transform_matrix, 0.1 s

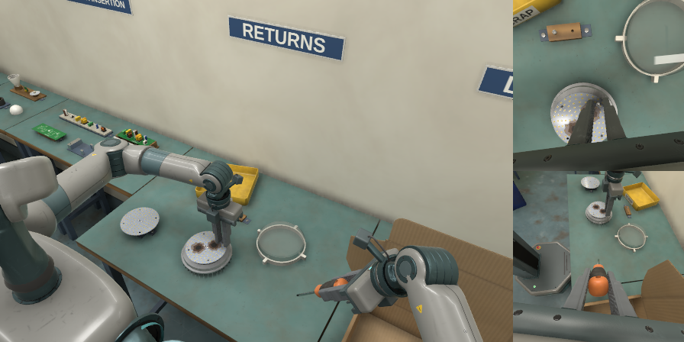R 421 -349 272, 15 55 -82, 97 -26 0, 32. L 543 45 58, 0 0 -100, 6 -100 0, 19. Base. Camera -49 -470 968, 65 42 -63, 54 -84 -1
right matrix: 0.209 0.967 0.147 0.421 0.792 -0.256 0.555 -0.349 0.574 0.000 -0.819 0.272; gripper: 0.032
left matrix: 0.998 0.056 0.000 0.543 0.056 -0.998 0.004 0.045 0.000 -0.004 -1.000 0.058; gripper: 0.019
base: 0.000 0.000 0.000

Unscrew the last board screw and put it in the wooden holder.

right matrix: 0.208 0.967 0.148 0.421 0.792 -0.255 0.554 -0.349 0.574 0.002 -0.819 0.272; gripper: 0.000
left matrix: 0.827 -0.563 -0.001 0.543 -0.563 -0.827 0.002 0.045 -0.002 -0.001 -1.000 0.058
